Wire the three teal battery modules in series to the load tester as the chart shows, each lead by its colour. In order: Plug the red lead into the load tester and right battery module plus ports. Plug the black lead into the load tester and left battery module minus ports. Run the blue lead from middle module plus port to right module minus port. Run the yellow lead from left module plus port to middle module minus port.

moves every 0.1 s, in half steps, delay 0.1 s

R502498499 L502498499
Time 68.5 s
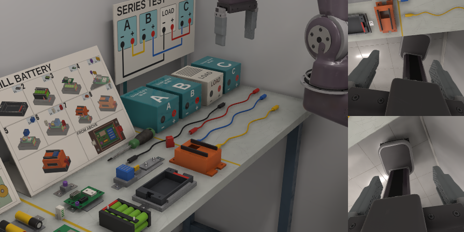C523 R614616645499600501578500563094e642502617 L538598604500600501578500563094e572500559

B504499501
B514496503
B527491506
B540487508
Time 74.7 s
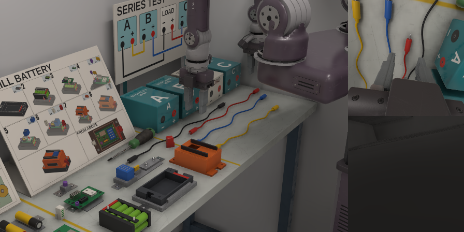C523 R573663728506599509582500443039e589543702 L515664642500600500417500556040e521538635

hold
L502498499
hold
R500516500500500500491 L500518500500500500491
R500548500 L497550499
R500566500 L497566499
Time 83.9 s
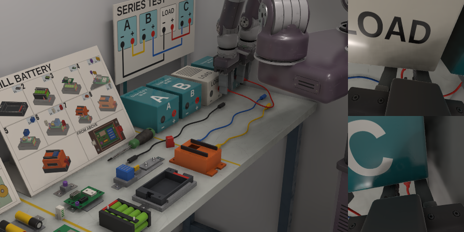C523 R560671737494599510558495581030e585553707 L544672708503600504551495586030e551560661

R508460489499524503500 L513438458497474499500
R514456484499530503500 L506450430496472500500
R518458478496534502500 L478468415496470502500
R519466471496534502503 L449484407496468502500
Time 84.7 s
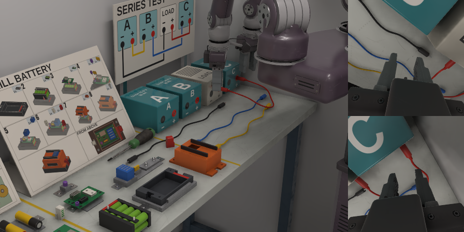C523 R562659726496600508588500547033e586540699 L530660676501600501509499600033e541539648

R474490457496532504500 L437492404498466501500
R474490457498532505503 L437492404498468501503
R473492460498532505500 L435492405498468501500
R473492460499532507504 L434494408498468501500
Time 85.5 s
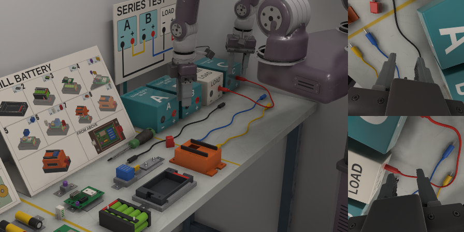C523 R550656709491599507600509500038e580537688 L502657637501600501462500593036e518533624

R473492460499532507500 L436492407499468503500
R475492459499532507500 L436492407498468501500
R473492460500532509500 L436494407498468501500
R474494461498532510500 L435494405498468501500
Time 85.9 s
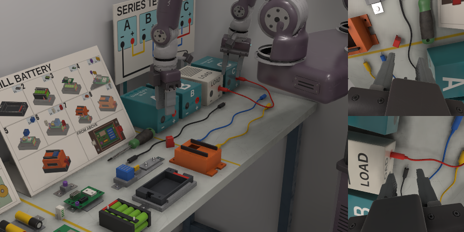C523 R543654700487599510596515476038e577535681 L488656617501600501441499581040e509533608

R478506464497532508500 L436494407498468501500
R479516466497532508500 L437496408496468502500
R488528477496530506500 L447514424496470502500
R496532488496526504500 L457532441498474501500
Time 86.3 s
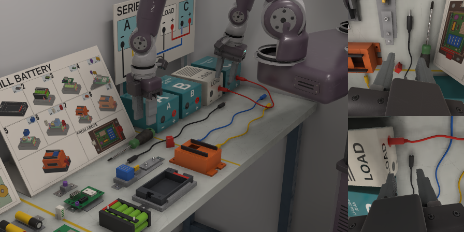C523 R539658693484598511587519455038e575539676 L475657599501600501424500565040e503536595

R501530497496520502500 L476542465498480501500
R502522499498516501500 L493540486498484501500
R504510500 L501524497
L502506499499498503500
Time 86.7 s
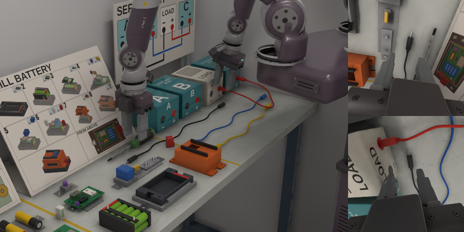C523 R538663693485598511581519444038e574544676 L472665594501600500417501556040e499543592

hold
hold
R502498499
hold
L503498501
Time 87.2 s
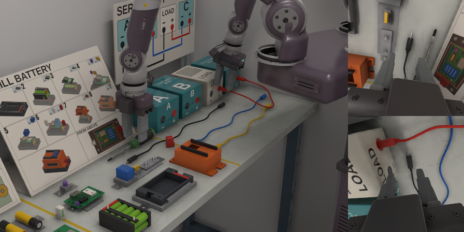C523 R538663693485598511581519445038e574544676 L472665594500600500417500556040e499543592

R505500502
hold
L503498501
hold
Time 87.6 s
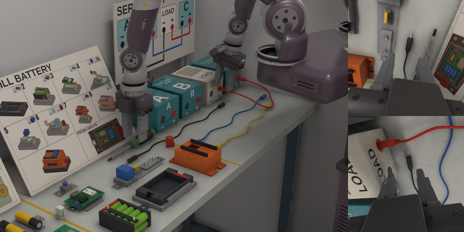C523 R539663693485598511581519445038e574544676 L472665594500600500417500556040e499543592

hold
R499530498498500501493 L496528500500500500491
R496560497498502501490 L488558499500500500488
R496566497 L490566498
R496554497 L497554499
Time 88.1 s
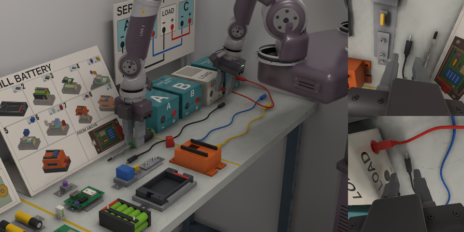C523 R538671693485598510581518444028e572553677 L470673594501600500417501556028e495552592

R499538498501500502500 L504538500
R504528500 L504526500
R504518500 L502516499
R503512501 L502510499
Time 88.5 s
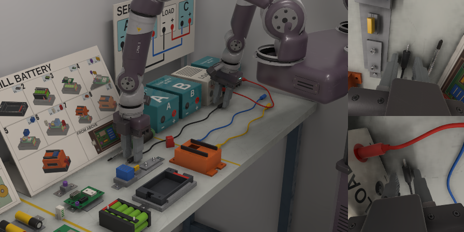C523 R537680693485598511581519444028e571560677 L470682594500600500417500556028e493559592

R502504499
L503500501
hold
R502500499500500500472 L503500501500502500472
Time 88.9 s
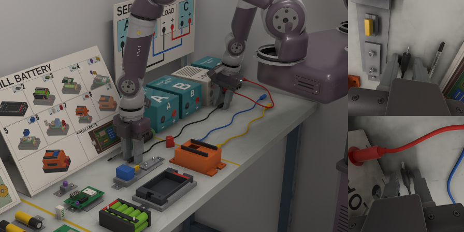C523 R537680693485598511581519444028e571560677 L470682594500600500417500556028e493559592

hold
hold
hold
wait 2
R502484499502490499500 L505478502500508500500
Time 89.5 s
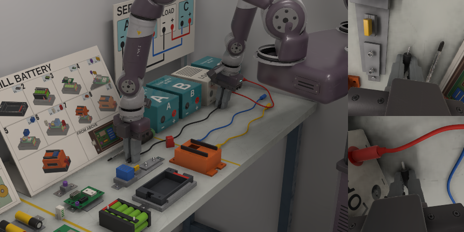C523 R537680693485598511581519444012e571560677 L470682594500600500418500557012e493559592

R500468496501480497500 L507454505500518500500
R499454494502472495500 L508432507500526500500
R499446494502468495500 L509422509500532500500
R498440492504464494500 L510414511500536500500
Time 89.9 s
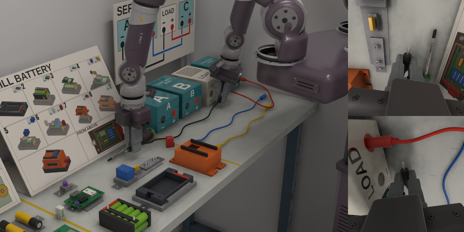C523 R536672692486599509590517461012e570551677 L471670596500600500429500571012e497548593

R498440492503464492500 L510414511499536498500
R496440493501464493500 L513416513499536498500
R498442492501464493500 L516420519501536497500
R498442492501462493500 L526426530502536499500
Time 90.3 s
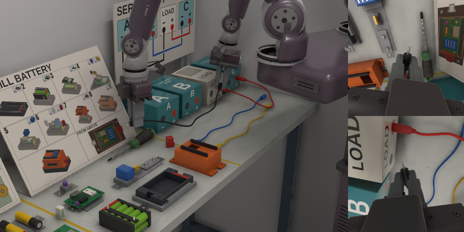C523 R536659690489599508598512487012e571540675 L473652599500600500451500587012e505533595

R499442494501462493500 L536436540500536500500
R502442495499464494500 L544454554500536500500
R504442496500464496500 L550470560499534498500
R512446501500462496500 L553484563501534497500
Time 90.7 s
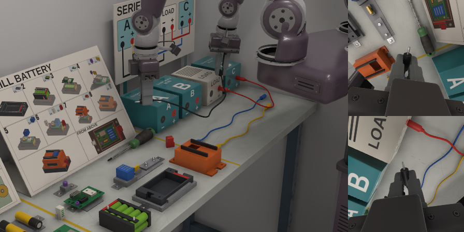C523 R536645688491599506598508518012e575531673 L483642611500600499478501598012e514523601

R520456508499462494500 L556492564502536499500
R527490514499464494500 L557498566502536499500
R528526515500464496500 L557504566502536499500
R520548513500464496500 L552516566502536499500
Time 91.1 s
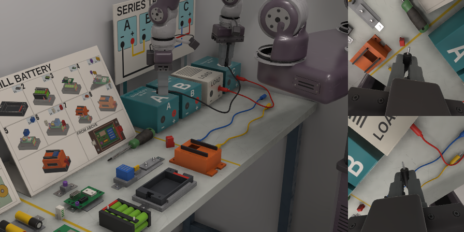C523 R540644691494600503591504541012e578529675 L493642623500600500501500600012e520522610

R509554509500464496500e468538520 L548528561502536499500e509510527
R503558505500462496500 L538548550502536499500
R501558502500462496500 L526566539500536500500
R500556500499464498500 L512578523500534500500
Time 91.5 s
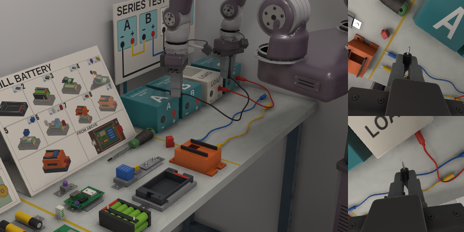C523 R541658693498600502574501567012e571538679 L501654635500600499531501595012e520529620

R500556500499464498500 L502580513503534501500
R500552500499466498500 L499576507503532501500
R498544501499470498500 L497566504501530502500
R501534502499476498500 L499552503500524500500
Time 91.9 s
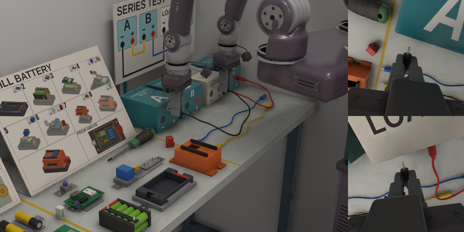C523 R540668693499600500558500582012e567548681 L500668636500600500549500587012e514543626

R503524501499484498500 L501536502500516500500
R502512499500492500500 L502518499501508502500
hold
L502498499
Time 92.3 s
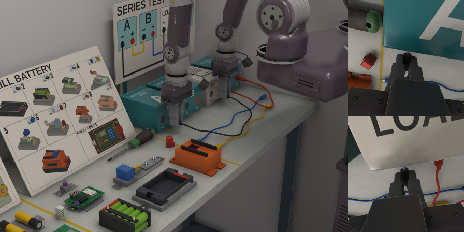C523 R540672693500600500551500586012e566552681 L500674637500600500556500583012e513548627

hold
hold
R495498503500502500500 L496498500
R486498503 L489498501
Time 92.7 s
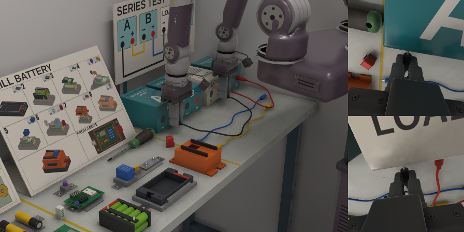C523 R539672693500600500552500586012e566552681 L499673637500600500556500583012e513548627

R486498503500502500500 L487498504
R489500505 L490498507
R490498507 L492498506
R492498506 L490498507
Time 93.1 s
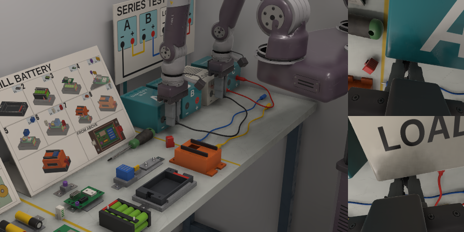C523 R536672694500600500552500585012e566553681 L496673638500600500556500583012e512549627

R488498508 L487498511
R481498512 L482498513
R473500518 L474496520
R469500520 L470496521
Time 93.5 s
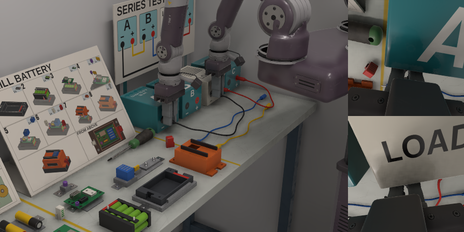C523 R534671696501600500552500585012e565555682 L494674639501600499556500583012e511550627

R473500518 L470498521
R478500513 L478498515
R494500505 L494498505
R507498496 L507498496
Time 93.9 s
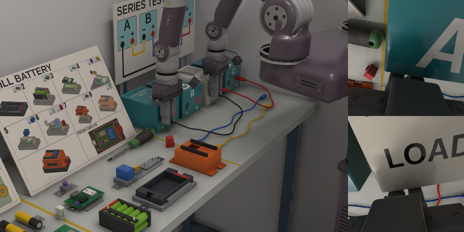C523 R533672696501600500552500585012e565556682 L493674640501600499556500583012e511551627

R511498495 L509496496
L509496496
hold
hold
R510498497500500500517 L507496496500498500518
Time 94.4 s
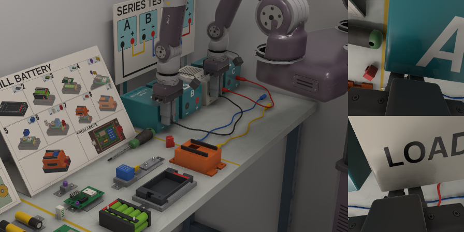C523 R533672696500600500552500585012e565554682 L493674640500600500556500583012e511549627

hold
L505496497500500500500
hold
hold
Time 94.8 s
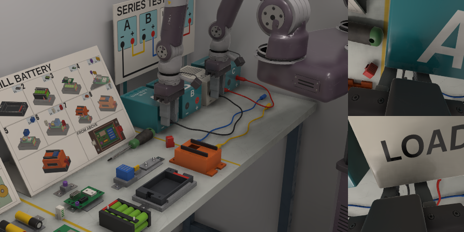C523 R534672696500600500552500585029e565554682 L495673639500600500555500583030e511549627

hold
R502498499
hold
hold
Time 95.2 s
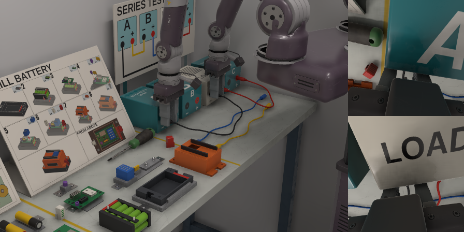C523 R534672696500600500552500585029e565554682 L494674639500600500555500583030e511549627

L503498501
R502496499500502500500 L503496501500498500500
R504486498500510500500 L502490499500490500500
R507472496500520500500 L504482498500480500500
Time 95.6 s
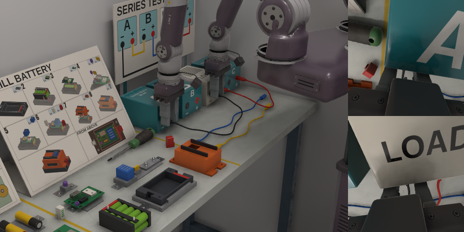C523 R534671696500600500555500583029e566553681 L494673639500600500553500585030e511549627

R513460494500530500500 L507474496500472500500
R520454490500536500503 L511468495500464500500
R532460489500540500500 L513466491500460500500
R543470492500540500500 L517470489500460500503
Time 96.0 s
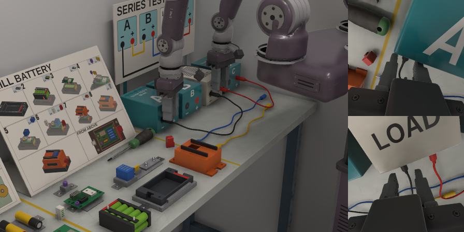C523 R538662694500600500574500567032e569544680 L496667638500600500530500595030e513543625

R548480503499540498500 L521474488500462500500
R548484516499538498500 L524480486500462500503
R549488523500540500500 L525484483500462500500
R548490525500540500504 L526488480500462500500
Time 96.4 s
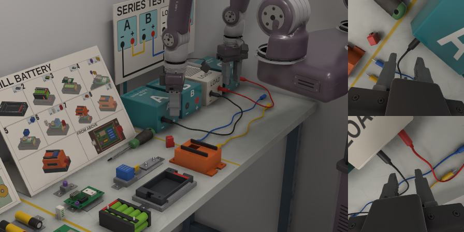C523 R548659696500600500591500542032e574539683 L500663635500600501502499600035e516538623

R546490526500538500500 L526490476500462500500
R546490526500538500500 L526492476500460500503
R546490526500540500500 L524492477498462501500
R548492525499540498503 L526492476498462501500
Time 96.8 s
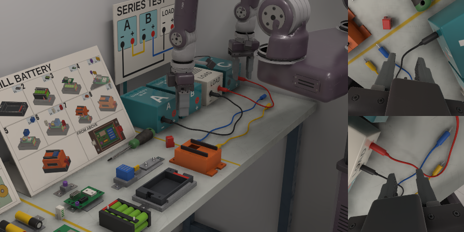C523 R557657702499600500599501514036e579536688 L505661630500600500473500596038e518535621

R548492525499540498500 L526492476500462500500
R546490526502538499500 L528494475500460500500
R546490526502538499500 L526496476500460500500
R546494526500540500500e513496513 L525498474500462500503e514498484
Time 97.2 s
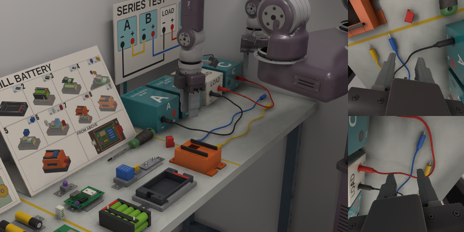C523 R568655708500600500599500484039e586533693 L511660625500600500446499584038e519534619

R544502525500540500500e510498515 L525502474500462500500e521504479
R543510523500538500500e508502516 L524506477500462500500e519508480
R532524515500536500500 L518512482500464500500
R518532509500532500500 L511518490499468498500
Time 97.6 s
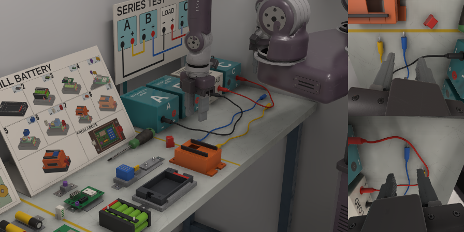C523 R576658713499600500590501457039e589535699 L515661621499600500425499566041e523535615

R508530503500524500500 L506520495499476498500
R502522499502518499500 L503516496500482500500
R501512497
R503502496500502500500
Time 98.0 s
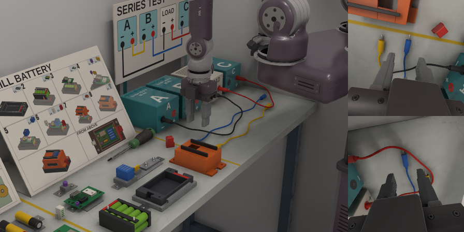C523 R576663714500600500583500445039e588539701 L515665620500600500416500554041e524538615

R504498498
hold
R498504496500500500489 L502500499500500500496
R487526482 L502510499
